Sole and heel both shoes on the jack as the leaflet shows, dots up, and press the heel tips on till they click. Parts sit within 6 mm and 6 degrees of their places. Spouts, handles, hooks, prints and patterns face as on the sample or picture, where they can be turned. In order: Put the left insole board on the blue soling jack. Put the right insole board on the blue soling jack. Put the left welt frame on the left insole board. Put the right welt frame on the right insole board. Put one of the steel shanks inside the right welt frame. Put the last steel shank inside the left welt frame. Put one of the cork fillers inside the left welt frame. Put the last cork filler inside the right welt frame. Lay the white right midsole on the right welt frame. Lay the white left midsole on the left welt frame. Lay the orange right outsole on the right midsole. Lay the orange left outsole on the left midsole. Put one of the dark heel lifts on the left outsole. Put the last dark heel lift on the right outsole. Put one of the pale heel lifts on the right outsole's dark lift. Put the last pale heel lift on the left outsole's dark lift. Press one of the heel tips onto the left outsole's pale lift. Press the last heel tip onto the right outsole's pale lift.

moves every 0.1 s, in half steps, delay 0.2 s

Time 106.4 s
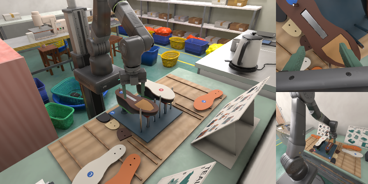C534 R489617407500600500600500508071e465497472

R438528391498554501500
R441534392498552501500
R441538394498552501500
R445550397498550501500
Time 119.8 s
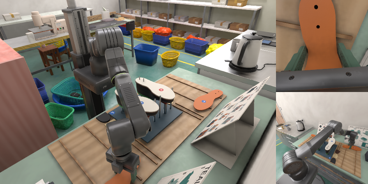C534 R484657342500600500589500453066e471553422

R499498503500500500495
hold
hold
hold
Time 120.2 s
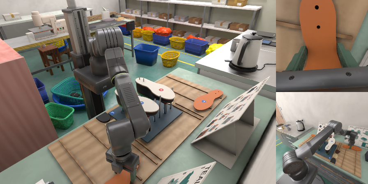C534 R484657342500600500589500454062e471553422

hold
R501484504
R502464506
R502430510498498501500
R503404518498494501500
R509388535500490500500
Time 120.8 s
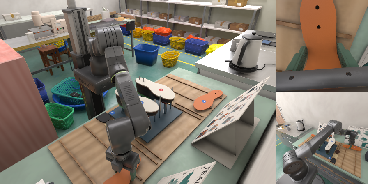C534 R484653342500600501589500454062e470548424

R514386552500484500500
R519394572500476500500
R523408587501472502500
R527424601501468502500
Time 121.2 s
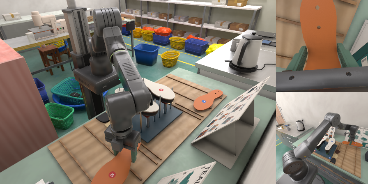C534 R486630350500600500593500462062e469528435

R530438609500464500500
R531454617500460500500
R530466621502460499500
R533474622503460501500
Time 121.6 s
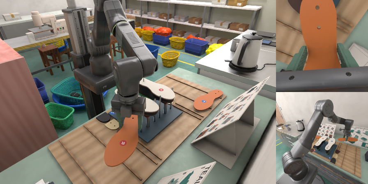C534 R492615372500600499599500486062e469510453

R534482624500460500500
R534490624500458500500
R532494625500458500500
R534500624500460500500
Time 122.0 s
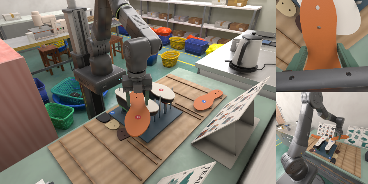C534 R499611398500600500599500517062e469498471

R534504624502460499500
R531508623503458501500
R530510621500460500500
R530512615500462500500
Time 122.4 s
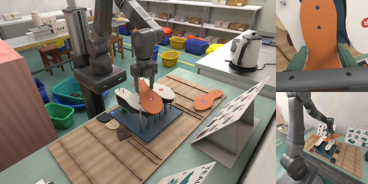C534 R506611424500600500589500546062e468492486

R527512601502466499500
R519508572502476499500
R511504545500486500500
R504502520500494500500
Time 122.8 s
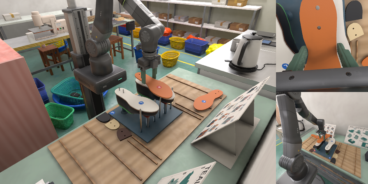C534 R513614447499600500573501568062e468489496

R500500506
hold
hold
hold
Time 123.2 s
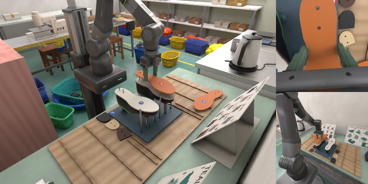C534 R514614451499600500570501571062e468489497

hold
R497500499
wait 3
R498502501499498496500
R498506501495496493500
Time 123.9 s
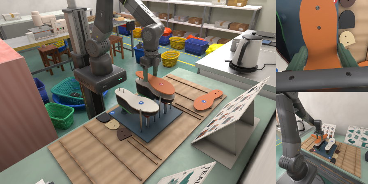C534 R513615451499600500570501571062e468489497

R498508501495496493500
R498508501495496493500
R498514501
R498522501497498499500
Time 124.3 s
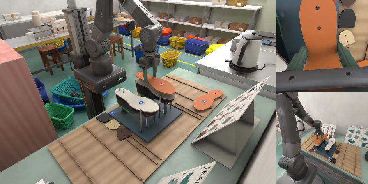C534 R513617451504600497568500573062e468489497

R498526501
R498524501
R500518500
R500512500500500500505
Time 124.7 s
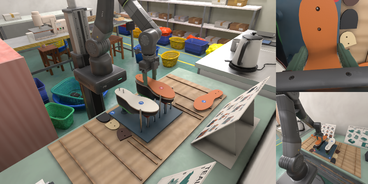C534 R513622451504600496567500574062e471491495

hold
hold
R500500500500502500500
hold
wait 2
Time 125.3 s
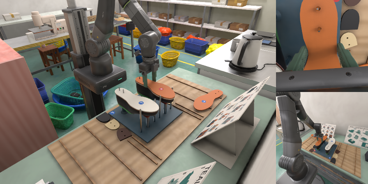C534 R513623451504600496567500574061e472491495

R500500500500502500510
R500500500500502500509
hold
hold
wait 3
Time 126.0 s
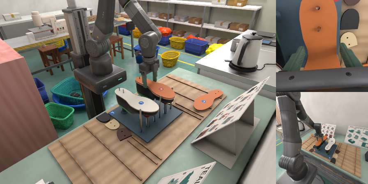C534 R513623451504600496568500573070e472491494

hold
R501484502
R507468502500504500503
R523456504500512500500
R542458509501524502500
R574472514503540501500
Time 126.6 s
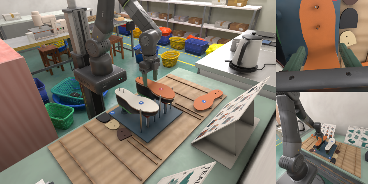C534 R515619451504600496570500572070e470490497

R601492516503554501500
R614512518503560501500
R617524519502562499500
R615534520502564499500
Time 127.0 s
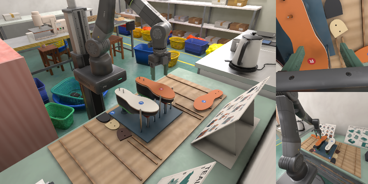C534 R532615454502600496589500546073e480494497

R614540518502564499500
R614544518502562499500
R612546518501560497500
R611550519501560497500
